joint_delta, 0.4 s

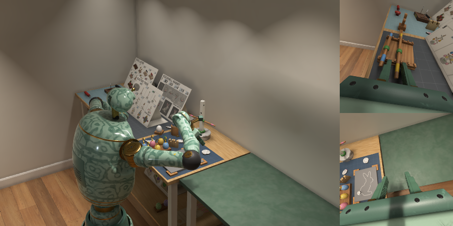R joints 122 64 -83 132 113 -108 104, 486 -254 312, 61 -1 -79, -2 -100 -1, 46. L joints 88 74 -120 69 48 -71 -36, 436 775 22, 11 86 -50, 99 -10 3, 27. Torso joints 250. Base. Camera -643 -1734 1368, 48 76 -43, 85 -53 0

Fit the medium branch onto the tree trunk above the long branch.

L499498500498500501500473 B500500500
